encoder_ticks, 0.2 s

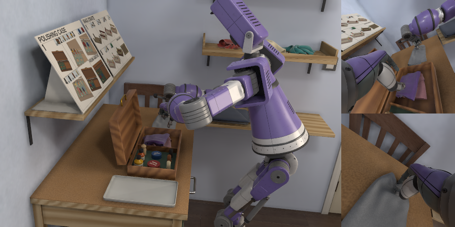R joints 57 17 -34 76 -5 -105 97, 547 -241 14, 0 2 -100, 22 -97 -2, 0, tips 16 42 122, 18 57 124, 7 45 63, -10 43 56. L joints 93 75 -96 137 30 -29 47, 406 127 162, 23 -21 -95, -70 65 -31, 26, tips 15 -19 125, 15 -75 126, 6 -43 75, -10 -40 66. Torso joints 464. Base. Camera -147 1474 826, 34 -85 -39, -92 -39 5
2695,2236,1657,2915,1994,851,3154,0,16,42,122,18,57,124,7,45,63,-10,43,56,3103,2900,951,3601,2385,1716,2587,26,15,-19,125,15,-75,126,6,-43,75,-10,-40,66,464,0,0,2048

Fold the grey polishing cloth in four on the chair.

2700,2235,1658,2922,1995,837,3148,0,17,54,117,18,42,118,7,45,63,-10,42,56,3103,2900,951,3602,2385,1716,2587,26,15,-18,125,15,-75,126,6,-43,75,-10,-41,66,464,0,0,2048
